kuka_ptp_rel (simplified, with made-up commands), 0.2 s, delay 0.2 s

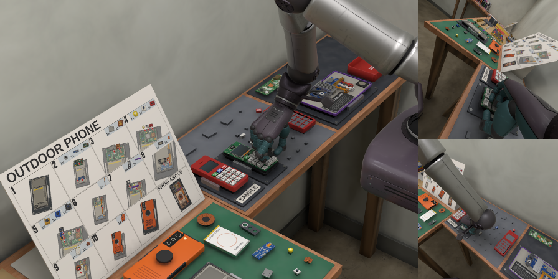R joints -17 62 -36 109 -91 -71 17, 436 39 25, 2 6 -100, 10 99 6, 11, tips 18 29 106, 17 65 108, 6 43 74, -10 40 66, -21 40 60. Torso joints 758. Base. Camera -335 1189 1071, 52 -62 -58, -78 -63 -2

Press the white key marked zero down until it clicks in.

PTP_REL {A1 -0.85, A2 -2.89, A3 -1.31, A4 1.17, A5 -1.99, A6 -0.52, A7 1.66}
GRIP(14.1)
